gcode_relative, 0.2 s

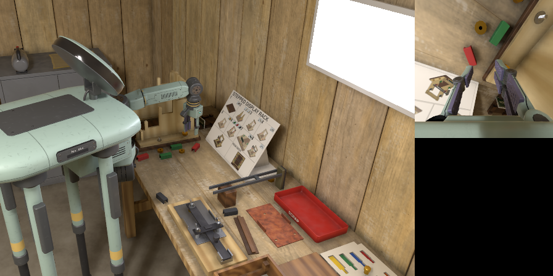R 780 196 103, 7 12 -99, -16 98 11, 45. Base. Camera -455 -1123 1051, 63 61 -48, 71 -70 4

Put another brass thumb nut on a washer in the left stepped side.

G91 G1 X-8.7 Y-44.1 Z8.5 A-0.5 B-0.5 C5.6 S44.5
